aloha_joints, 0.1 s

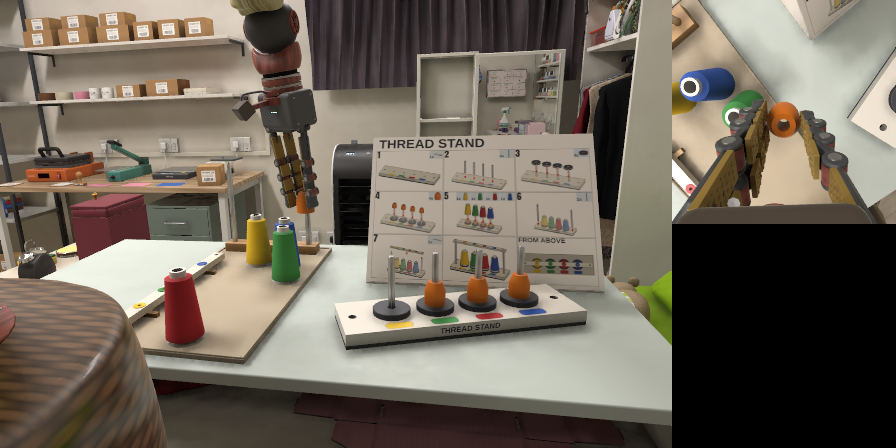R joints 12 14 34 88 -6 35 31, 629 -145 984, 14 -10 -99, -61 -79 -1, 31. Torso joints 260. Base. Camera -169 -351 1142, 95 18 -25, 17 -98 -3
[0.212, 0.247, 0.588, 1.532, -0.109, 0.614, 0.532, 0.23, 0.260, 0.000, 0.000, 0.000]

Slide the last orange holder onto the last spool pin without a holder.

[0.269, 0.215, 0.601, 1.565, -0.153, 0.617, 0.657, 0.19, 0.260, 0.000, 0.000, 0.000]
